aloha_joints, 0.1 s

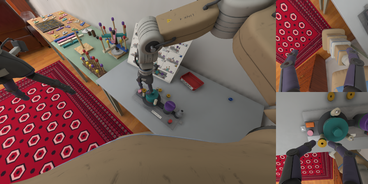R joints 107 3 -114 93 -67 15 -32, 359 -111 122, 0 0 -100, -85 -53 0, 32, tips 0 -24 146, 0 24 146. L joints 151 39 -122 130 -67 41 -93, 269 239 310, 0 0 -100, 0 -100 0, 126, tips 0 75 146, 0 -74 147. Torso joints 568. Base. Camera 68 -40 566, 53 -6 -84, -15 -99 -2
[2.637, 0.679, -2.124, 2.270, -1.174, 0.721, -1.631, 1.00, 0.000, 0.075, 0.146, 0.000, -0.074, 0.147, 1.860, 0.045, -1.984, 1.630, -1.173, 0.265, -0.554, 0.25, 0.000, -0.024, 0.146, 0.000, 0.024, 0.146, 0.568, 0.000, 0.000, 0.000]

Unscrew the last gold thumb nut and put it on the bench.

[2.638, 0.680, -2.124, 2.270, -1.175, 0.721, -1.633, 1.00, 0.000, 0.075, 0.146, 0.000, -0.074, 0.147, 1.823, 0.052, -1.927, 1.613, -1.241, 0.236, -0.095, 0.25, 0.000, -0.024, 0.146, 0.000, 0.023, 0.146, 0.568, 0.000, 0.000, 0.000]
